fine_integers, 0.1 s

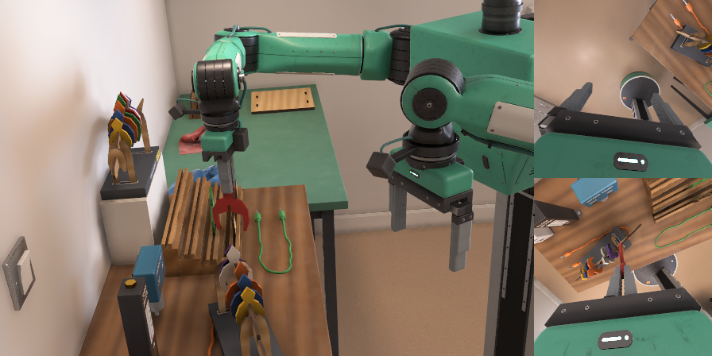R 615 -115 299, 0 0 -100, -67 -74 0, 5. L 528 348 374, 0 -1 -100, -1 -100 1, 110. Camera 1054 951 852, -40 -81 -43, -88 47 -7
61505,-11494,29894,29277,-11275,-16,518,52809,34837,37407,31305,-112,16,11000

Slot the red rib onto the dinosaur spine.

62403,-9104,30414,30104,-8957,-38,17,52811,34841,37406,31303,-117,19,11000
